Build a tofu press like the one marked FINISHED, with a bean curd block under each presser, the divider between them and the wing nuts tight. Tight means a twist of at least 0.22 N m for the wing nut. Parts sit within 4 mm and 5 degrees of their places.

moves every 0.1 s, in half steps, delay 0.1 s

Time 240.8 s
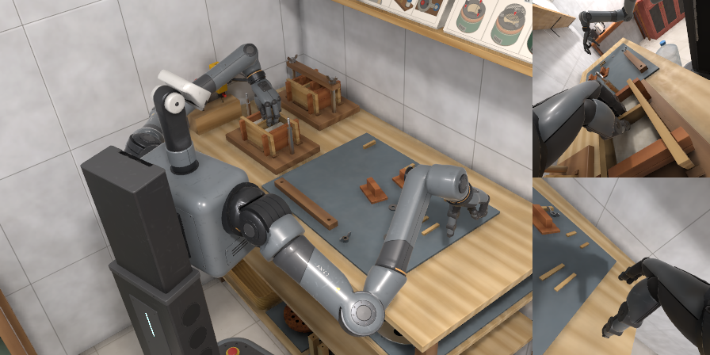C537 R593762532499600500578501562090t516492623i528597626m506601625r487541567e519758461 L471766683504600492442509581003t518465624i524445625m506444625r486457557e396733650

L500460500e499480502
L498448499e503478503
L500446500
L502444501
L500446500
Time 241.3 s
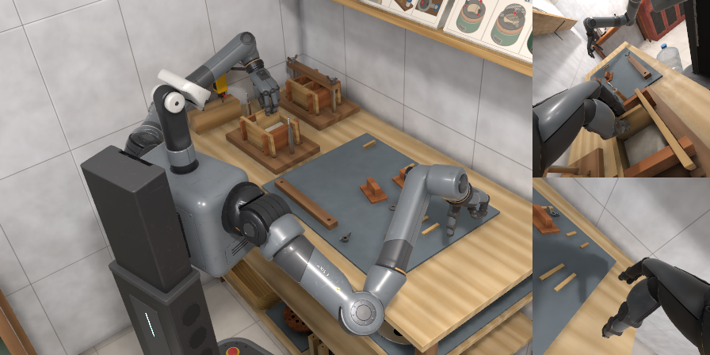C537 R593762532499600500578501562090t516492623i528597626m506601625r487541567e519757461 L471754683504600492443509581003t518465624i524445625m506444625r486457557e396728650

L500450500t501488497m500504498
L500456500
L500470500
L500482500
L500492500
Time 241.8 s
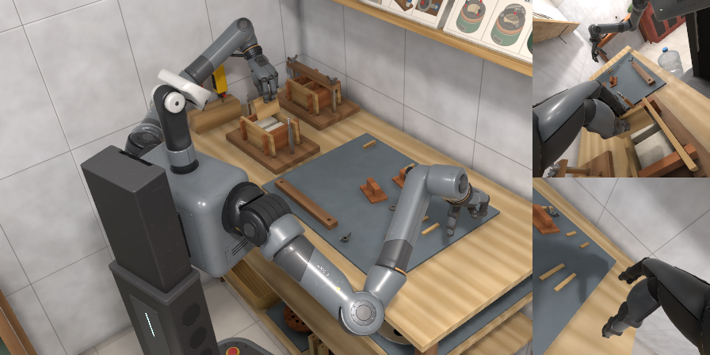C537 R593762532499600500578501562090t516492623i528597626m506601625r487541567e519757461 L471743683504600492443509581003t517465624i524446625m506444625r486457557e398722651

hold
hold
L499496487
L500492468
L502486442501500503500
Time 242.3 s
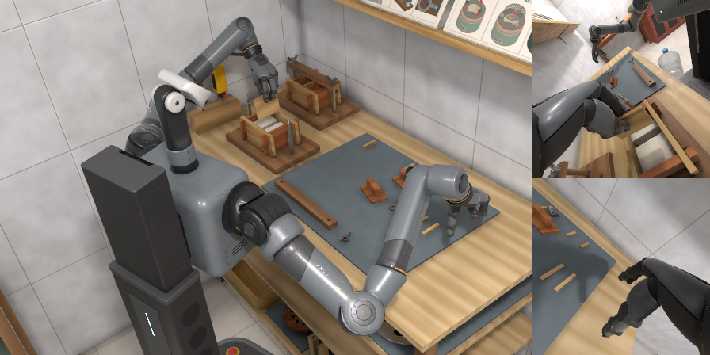C537 R593762532499600500578501562090t516492623i528597626m506601625r487541567e519757461 L471742681504600492443509581003t517465624i524446625m506444625r486457557e398722651

L503480417e456506502
L506476395501500503500
L509476383
L520482381500500504500
L536492385500500506500
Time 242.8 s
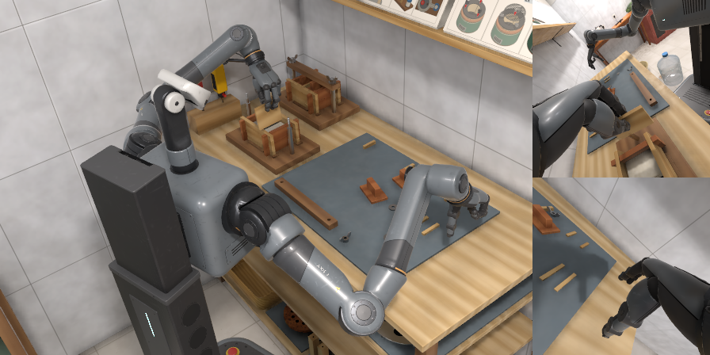C537 R592762532499600500578501562090t516492623i528597626m506601625r487541567e519757461 L473736656502600494442506582003t517465624i524446625m506444625r486457557e387724651

L556508406500500506500
L568528433
L577552464499500502500
L580570489501500503500e562516491
L570580503501500503500t500488496
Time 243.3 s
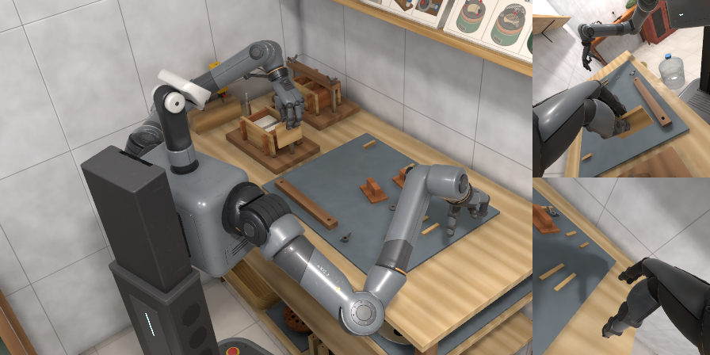C537 R593762532499600500578501562090t516492623i528597626m506601625r487541567e519757461 L491744637496600494442503582003t517465624i524446625m506444625r486457557e398728650

L557580508
L536570508502500501500
L515558506
L505538504
L502522501
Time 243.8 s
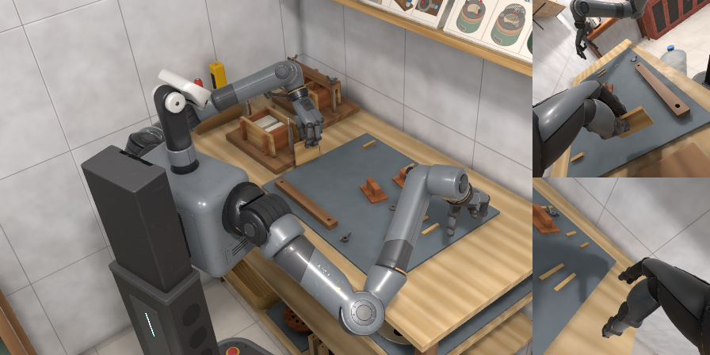C537 R593762532499600500578501562090t516492623i528597626m506601625r487541567e519757461 L501762639494600494442501582003t516465624i524446625m506444625r486457557e408733647

L500510500
hold
hold
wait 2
L499504502500498500500
L497510501
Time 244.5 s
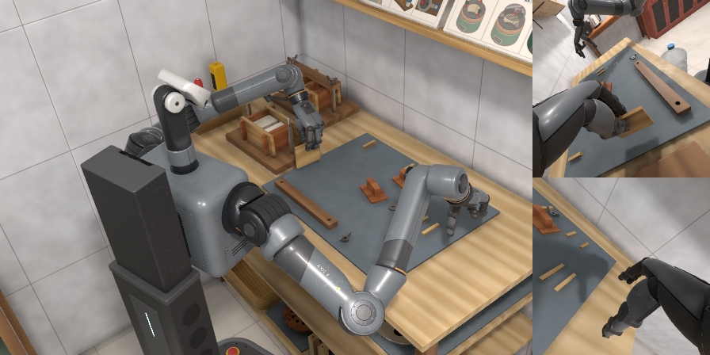C537 R593762532499600500578501562090t516492623i528597626m506601625r487541567e519757461 L502764639495600495442501581003t516465624i524446625m506444625r486457557e408735647

L497516501501496498500
L497520501501496498500
L497522501500496500500
L500520500500496500500
L500514500
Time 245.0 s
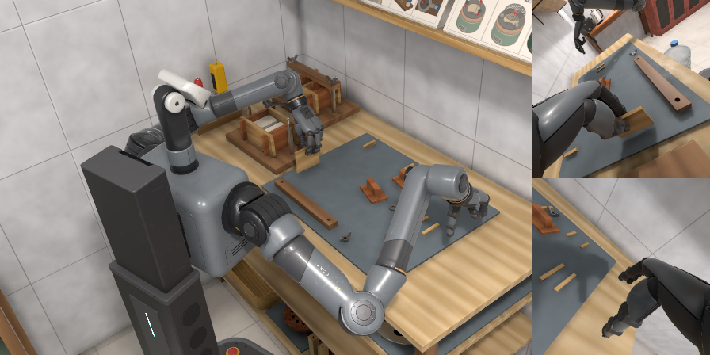C537 R593762532499600500578501562090t516492623i528597626m506601625r487541567e519757461 L501769639495600495439501579003t516465624i524446625m506444625r486457557e406737647

L500506500
L500502500t502488496
hold
hold
hold
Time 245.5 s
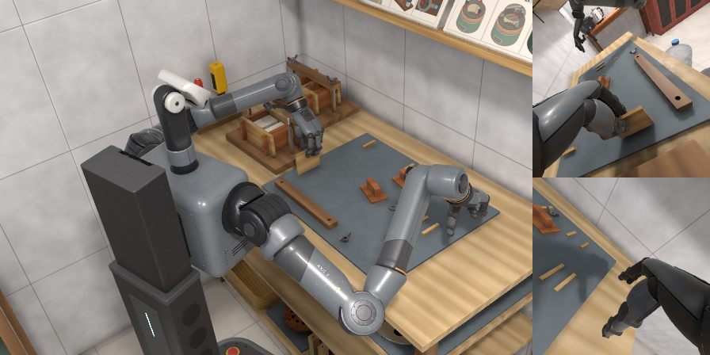C537 R593762532499600500578501562090t516492623i528597626m506601625r487541567e519757461 L501771639496600495439501579003t517465624i524446625m506444625r486457557e406738647

hold
L498500499
hold
L500502500t501491497i499506497m500503498
Lt500497499i500502499m500501499
Lt500501500i500499500m500499500
Lt500501500i500499500m500499500
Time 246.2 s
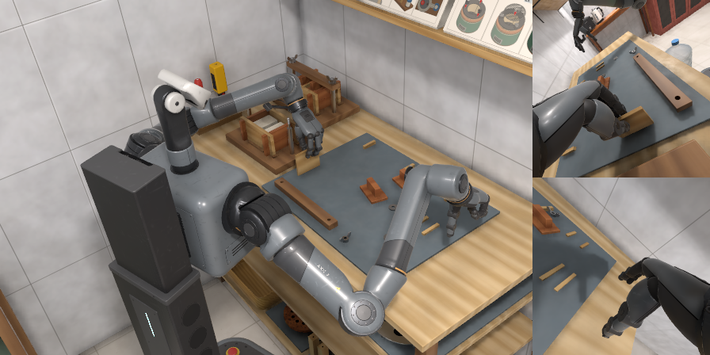C537 R593762532499600500578501562090t516492623i528597626m506601625r487541567e519757461 L501771639496600495439501579005t516466624i524445625m506443625r486457557e406738647

Lt500502500i500498500m500498500
Lt500502500i500497500m500497500
Lt500505500i501493500m500494500r500501501
Lt500503500i501493500r500501505
hold
Lt501499500r500501505
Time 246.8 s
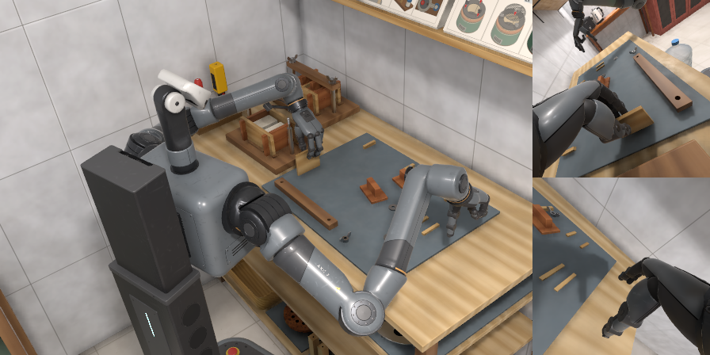C537 R593762532499600500578501562090t516492623i528597626m506601625r487541567e519757461 L501771639496600495439501579017t516471624i525438624m506437625r487458559e406738647

Lr500501505
L500498500501502498500
L498498499r500501503
L498498499503506497500r500501502
L498496499504508495500
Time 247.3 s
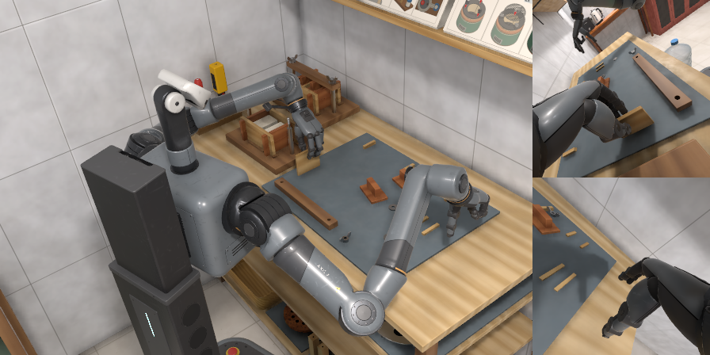C537 R593762532499600500578501562090t516492623i528597626m506601625r487541567e519757461 L501771639497600496440501580017t517470624i525437625m506436625r487459566e405738647

L496496498505508493500
L496496500505508493500
L497498501504508495500
L498498499
hold
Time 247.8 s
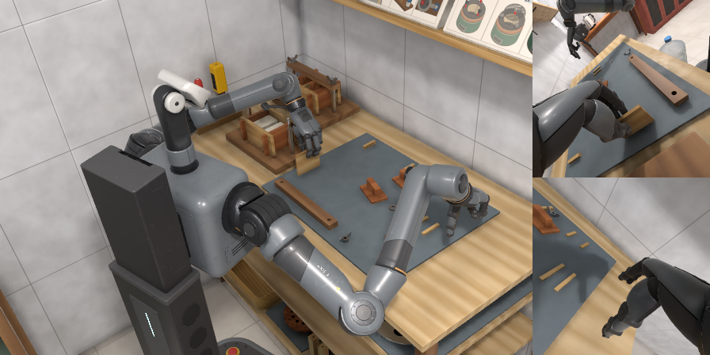C537 R593762532499600500578501562090t516492623i528597626m506601625r487541567e519757461 L501770639501600500446501584017t517470624i525437625m506436625r487460567e404738647

L500500500
Lt500496500i500502500m500503500
Lt500494500i500505500m500505500
Lt500494500m500505500
Lt500494500i500505500m500505500
Lt500494500i500505500m500505500
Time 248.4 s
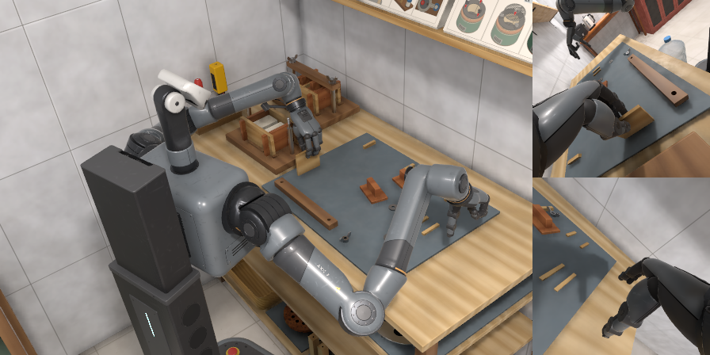C537 R593762532499600500578501562090t516492623i528597626m506601625r487541567e519757461 L501770639501600500446501584008t517465624i525440625m506441625r487460567e404738647

Lt500499500i500505500m500501500
Lt500495498i500501499m500502499
Lt501490496i500503498m500504497r500499498
Lt501485495i500504498m500506497r500500497
Li500506498
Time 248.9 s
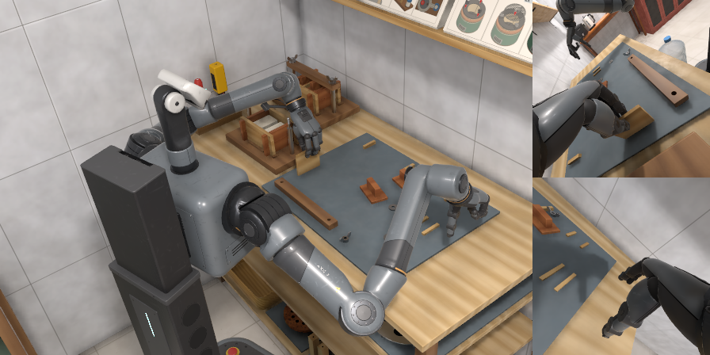C537 R593762532499600500578501562090t516492623i528597626m506601625r487541567e519757461 L501770639501600500446501584004t517463624i524442625m506443625r487460566e404738647

L500498500r500500497
L500492500t501488496r500500497
L500484500r500500497
L500468500
L500458500r500500497e502476505
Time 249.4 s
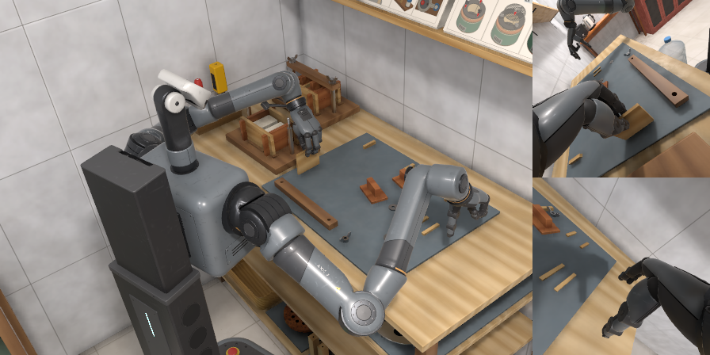C537 R593762532499600500578501562090t516492623i528597626m506601625r487541567e519757461 L501768639501600500446501584003t517462624i524442625m506443625r487460561e405738647

L498462499
L498472499
L500484500r500499498
hold
hold
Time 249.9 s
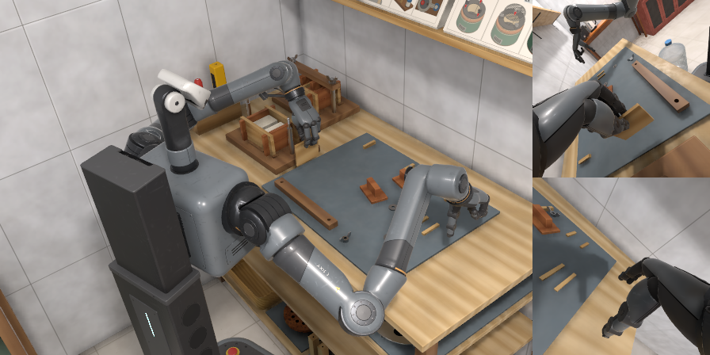C537 R593762532499600500578501562090t516492623i528597626m506601625r487541567e519757461 L500760639501600500446501584003t517462624i524442625m506443625r487459558e405733648

Lt502488496r500499499
hold
hold
L498488506
L492474514
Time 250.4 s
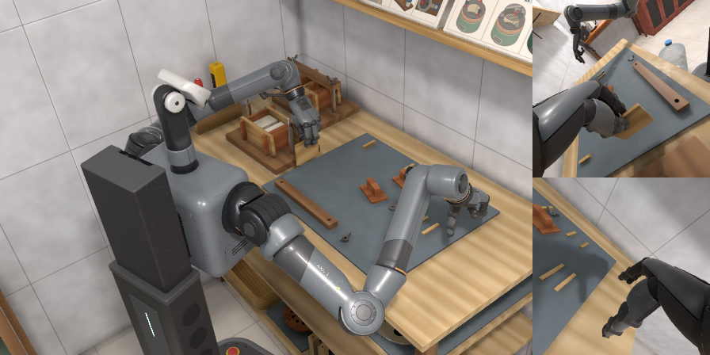C537 R593762532499600500578501562090t516492623i528597626m506601625r487541567e519757461 L500760639501600500446501584003t517462624i524442625m506443625r487458556e405733648

L485450526
L479430537498500499500
L475410546
L472400553
L469402554
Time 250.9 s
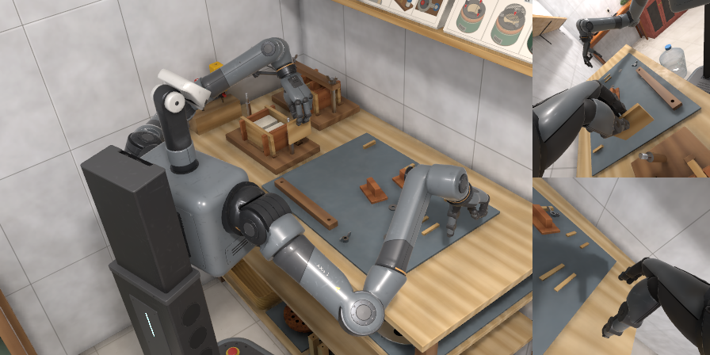C537 R593762532499600500578501562090t516492623i528597626m506601625r487541567e519757461 L495742648502600499446502584003t517462624i524442625m506443625r487458556e405727649

L466414557498498499500e498448504
L463448560
L458486567
L451520573498500499500
L447540578
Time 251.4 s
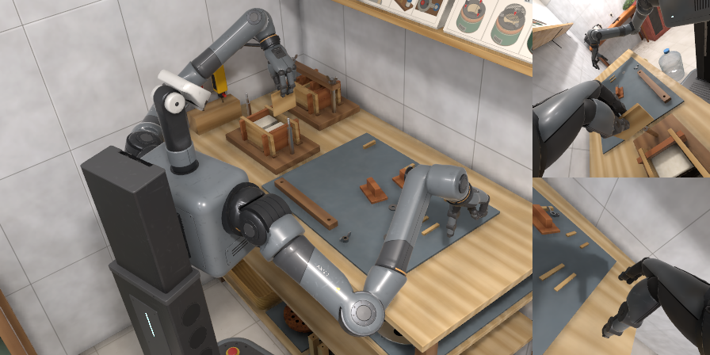C537 R593762532499600500578501562090t516492623i528597626m506601625r487541567e519758461 L485728665503600498446503584003t517462624i524442625m506443625r487458556e403717650

L445540577498498499500
L446532569
L458528550
L474526533500500500500
L489522517
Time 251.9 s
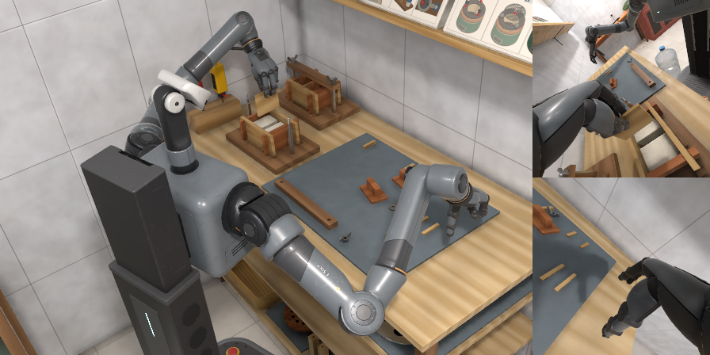C537 R592762532499600500578501562090t516492623i528597626m506601625r487541567e519758461 L471737682504600496445506583003t517462624i524442625m506443625r487458556e398719651

L496518505
L500512500
hold
L501500498
hold
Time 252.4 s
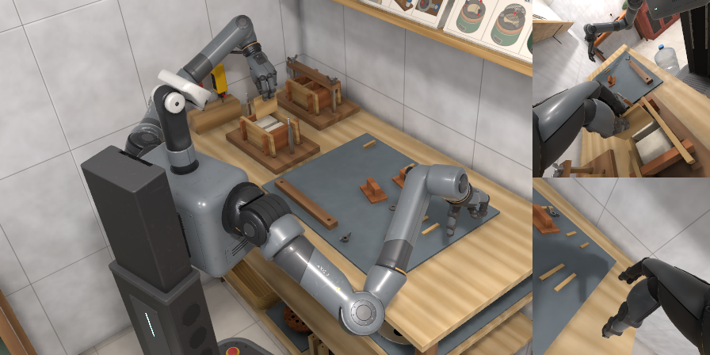C537 R593762532499600500578501562090t516492623i528597626m506601625r487541567e519758461 L470741684504600496445505583003t517462624i524442625m506443625r487458556e397721651

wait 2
L500500500
L500504500
L501510498499502502500
L501514498e500500500
L503520499e494500500
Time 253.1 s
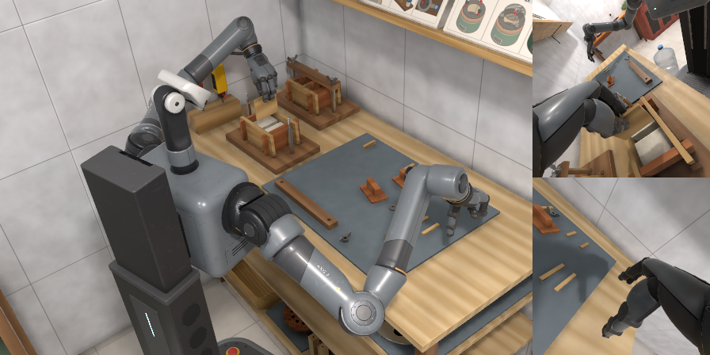C537 R593762532499600500578501562090t516492623i528597626m506601625r487541567e519758461 L470742683503600496446505584003t517462624i524442625m506443625r487458556e398721651

L500524500t501489496i499507497r500499500e496508500
L498524499
L500522500
L500516500
L498514499
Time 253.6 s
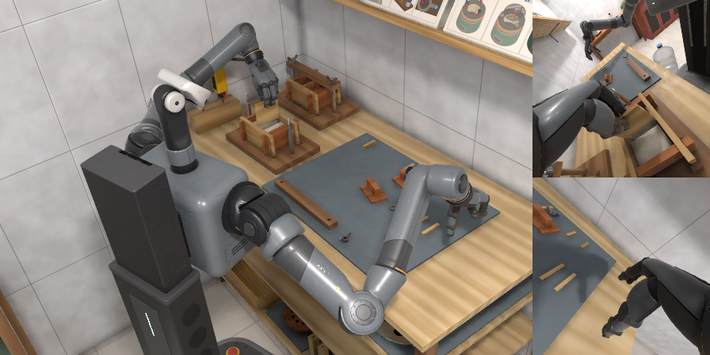C537 R593762532499600500578501562090t516492623i528597626m506601625r487541567e519757461 L471748683503600496446505584003t516463624i524443624m506443624r486457556e397723651

hold
hold
hold
L498500499
L498498499
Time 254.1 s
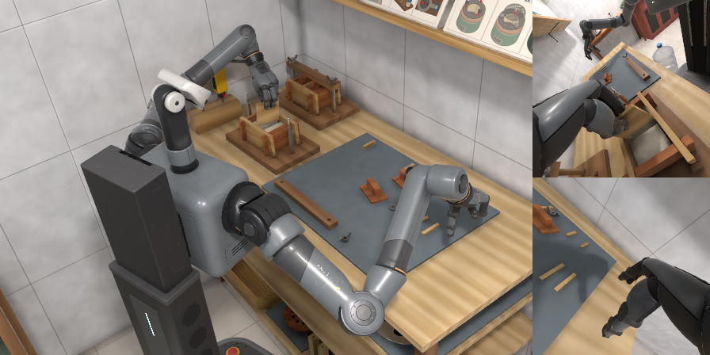C537 R593762532499600500578501562090t516492623i528597626m506601625r487541567e519757461 L471749683503600496446505584003t516462623i524443624m506443624r486457556e396724651

L500494500
L500490500
L500492500
L500494500
hold
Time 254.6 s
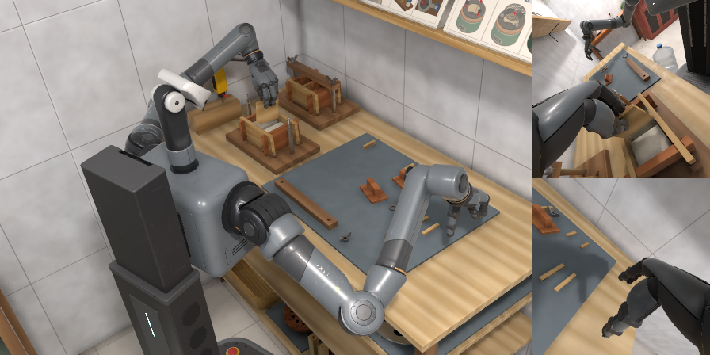C537 R593762532499600500578501562090t516492623i528597626m506601625r487541567e519757461 L471748683503600496445505584003t516463624i524443624m506443624r486457556e397723651

Lt503488496
L500498500
hold
hold
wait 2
L498500499501500498500
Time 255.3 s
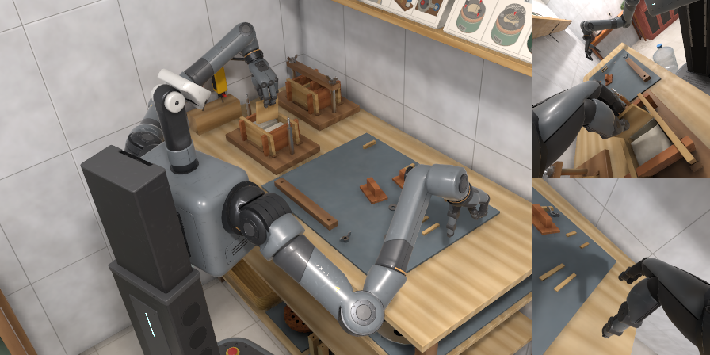C537 R593762532499600500578501562090t516492623i528597626m506601625r487541567e519757461 L471747683503600496445505584003t517463624i524443624m506443624r486457556e397723651

L498500499503500497500
L498500499506498496500
L497502497507498494500
L497504497505498493500
L497506497505498493500
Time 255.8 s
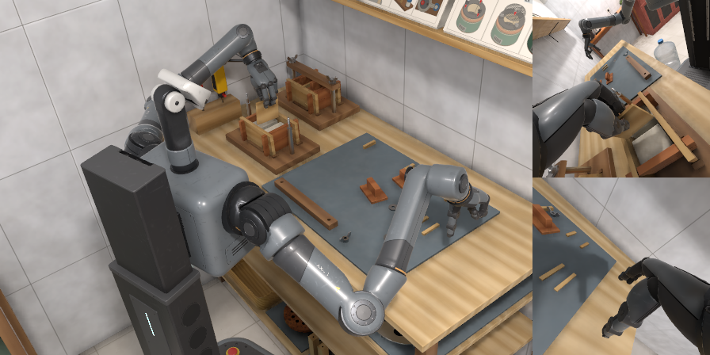C537 R593762532499600500578501562090t516492623i528597626m506601625r487541567e519757461 L470747683507600500445504583003t517463624i524443624m506443624r486457556e393724651

L496510498505498493500
L494514498505500493500
L495516496505500493500
L496516498504500495500
L498514499502500496500
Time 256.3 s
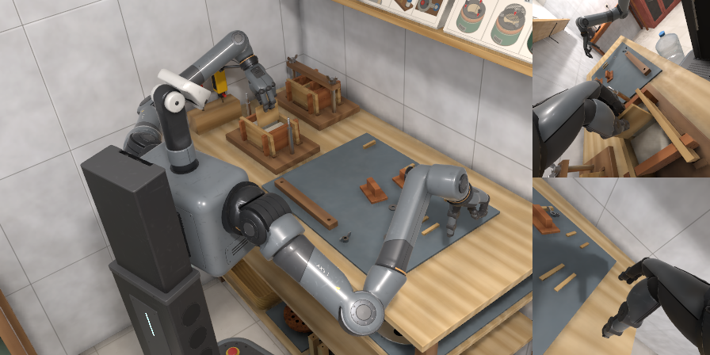C537 R593762532499600500578501562090t516492623i528597626m506601625r487541567e519757461 L470751683513599505444503583003t517463624i524443624m506443624r486457556e387727650

L498510499501500498500
L498506499
hold
hold
L500500500
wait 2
L500502500
L500508500
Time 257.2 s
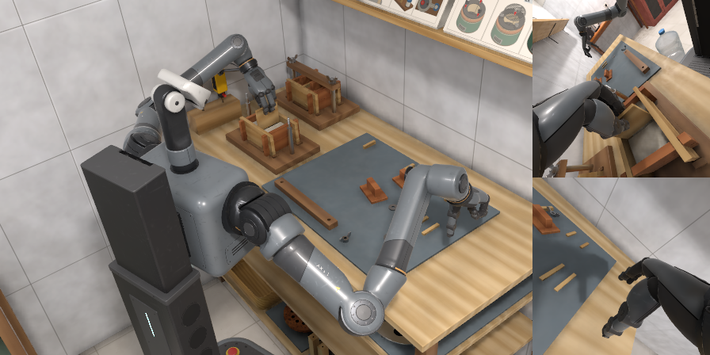C537 R593762532499600500578501562090t516492623i528597626m506601625r487541567e519757461 L469753683514599506444503583003t517463624i524443624m506443624r486457556e386729650

L500516500502502501500
L500520500
L501522498
L503522499501502498500
L502518501
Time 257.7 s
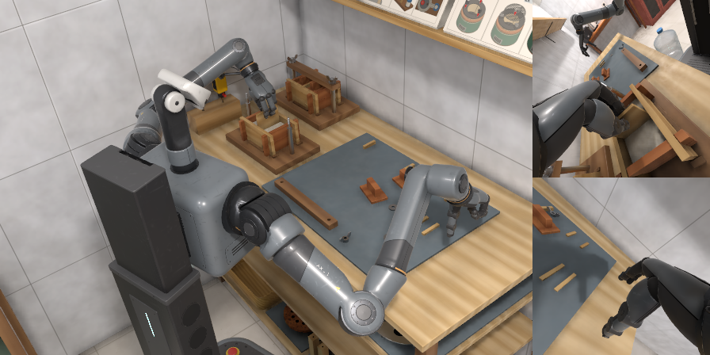C537 R593762532499600500578501562090t516492623i528597626m506601625r487541567e519757461 L469757683514599507445502584003t517463624i524443624m506443624r486457556e385731650

L501512503500500500500
L499508502
L500506500
L500504500
L498502499
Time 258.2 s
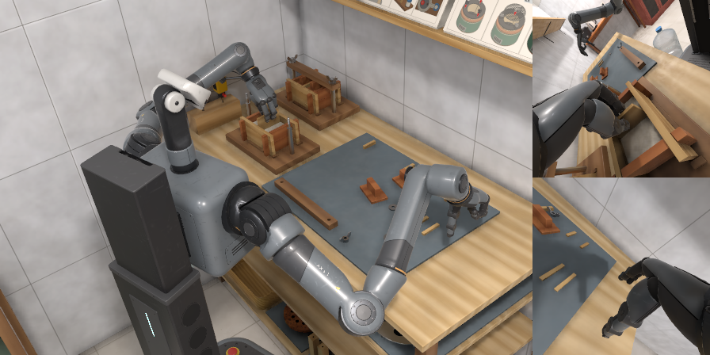C537 R593762532499600500578501562090t516492623i528597626m506601625r487541567e519757461 L470761683514599507446502584003t517463624i524443624m506443624r486457556e385732650

L498502499
L498502499
hold
hold
hold
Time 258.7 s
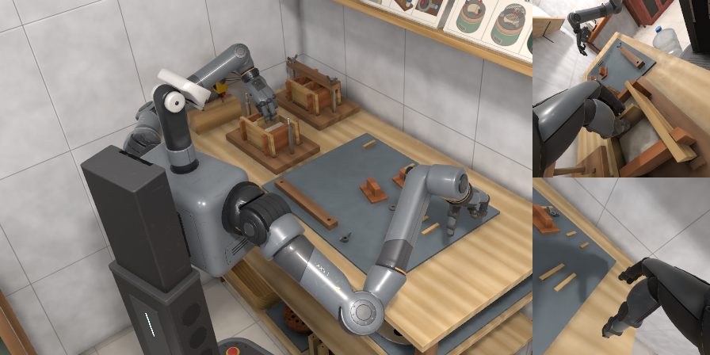C537 R593762532499600500578501562090t516492623i528597626m506601625r487541567e519757461 L469761683514599507446502584003t517463624i524443624m506443624r486457556e385732649

L500502500
L500506500e497496501
L500514500
L500516500
L501518498
L498516499
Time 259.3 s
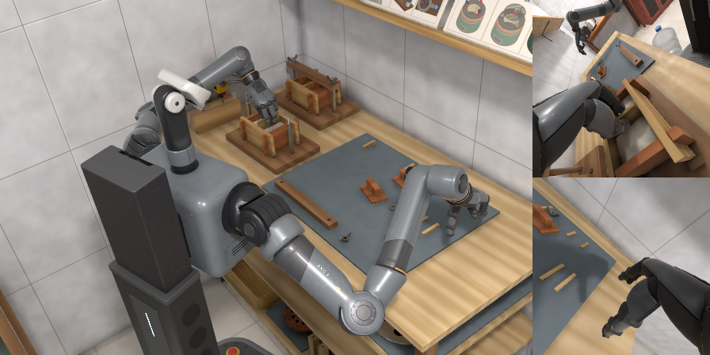C537 R593762532499600500578501562090t516492623i528597626m506601625r487541567e519757461 L470764683514599507446502584003t517463624i524443624m506443624r486457556e384733649

L498510499
L500506500
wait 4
L500504500
hold
L500502500
hold
Lt502491497i500504499m500504498
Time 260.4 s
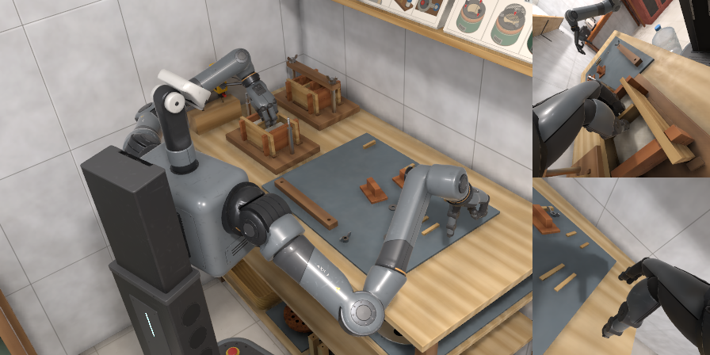C537 R593762532499600500578501562090t516492623i528597626m506601625r487541567e519757461 L469766682514599507446502584003t517463624i524443624m506443624r486457556e384734649

Lt501497499i500501499m500501499
Lt500501500i500499500m500499500
Lt500501500i500499500
Lt500502500i500498500m500498500
L499500502t500503500i500498500m500498500
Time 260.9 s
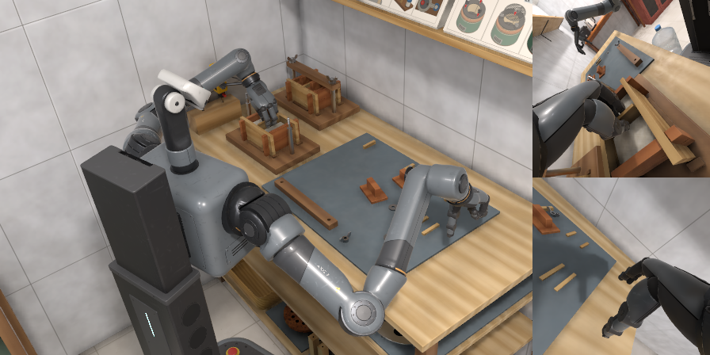C537 R593762532499600500578501562090t516492623i528597626m506601625r487541567e519757461 L470766682514599507446502584006t517464624i525441624m506442625r486457556e384734649

Lt500504500i500496500m500496500
Lt500505500i500496500m500497500
Li500498500
hold
Li500502500
